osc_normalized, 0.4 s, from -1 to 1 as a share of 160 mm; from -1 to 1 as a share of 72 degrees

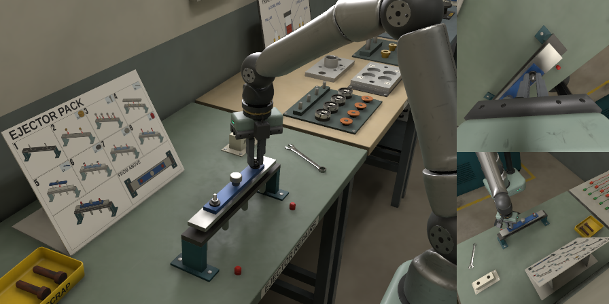R 515 -132 138, -1 0 -100, -67 -74 0, 12. Camera 11 841 795, 44 -74 -50, -86 -52 1

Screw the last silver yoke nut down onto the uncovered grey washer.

[0.000, 0.000, 0.000, -0.004, -0.001, -0.632, 0.87]
